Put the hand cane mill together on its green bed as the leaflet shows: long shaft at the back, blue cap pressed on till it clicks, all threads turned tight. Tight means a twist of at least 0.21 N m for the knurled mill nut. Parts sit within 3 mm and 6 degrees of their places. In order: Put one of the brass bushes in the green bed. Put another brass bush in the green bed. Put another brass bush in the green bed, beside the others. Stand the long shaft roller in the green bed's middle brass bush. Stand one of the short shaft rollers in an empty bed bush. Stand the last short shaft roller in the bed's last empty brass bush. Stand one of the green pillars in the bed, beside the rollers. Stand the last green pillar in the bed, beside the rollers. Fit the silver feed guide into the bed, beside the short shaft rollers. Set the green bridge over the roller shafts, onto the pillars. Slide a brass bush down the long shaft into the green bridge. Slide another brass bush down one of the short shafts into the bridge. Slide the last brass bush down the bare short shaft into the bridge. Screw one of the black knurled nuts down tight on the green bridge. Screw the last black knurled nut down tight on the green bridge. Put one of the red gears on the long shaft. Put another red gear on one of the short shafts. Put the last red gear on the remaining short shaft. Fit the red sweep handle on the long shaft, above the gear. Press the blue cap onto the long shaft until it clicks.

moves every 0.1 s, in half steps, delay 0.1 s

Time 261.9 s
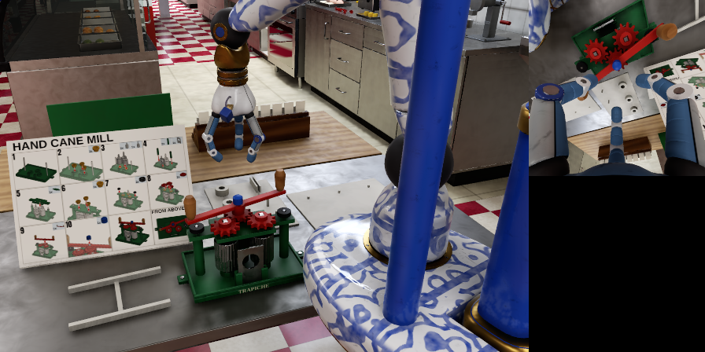C526 R485601481500600503418499557059t500462646i533519647m467518647e550504444

done
